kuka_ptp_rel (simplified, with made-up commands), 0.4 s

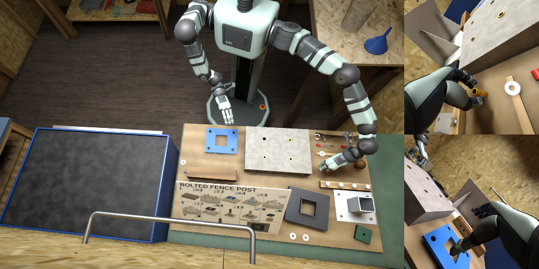R joints 124 -13 24 123 -32 67 -47, 446 103 131, 47 40 -79, 60 51 61, 81, tips 13 -10 103, 18 89 104, 3 90 105, -11 90 102. L joints 109 65 4 45 -30 -58 -77, 453 591 53, 0 -1 -100, -77 64 0, 30, tips 13 -18 104, 19 -60 105, 5 -60 105, -8 -34 56. Torso joints 709. Base. Camera 911 286 1136, -31 -24 -92, -43 90 -9

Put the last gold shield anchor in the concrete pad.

R: PTP_REL {A1 -0.02, A2 0.04, A3 0.05, A4 -0.02, A5 0.09, A6 -0.03, A7 0.03}
L: PTP_REL {A1 -0.09, A2 0.01, A3 0.11, A4 -0.07, A5 0.03, A6 -0.04, A7 -0.01}
L: GRIP(19.2)
L: SET_thumb({thumb_x -0.1, thumb_y -4.8, thumb_z 0.0})
L: SET_index({index_x 0.0, index_y 4.1, index_z 0.0})
L: SET_middle({middle_x 0.0, middle_y 5.8, middle_z 0.0})
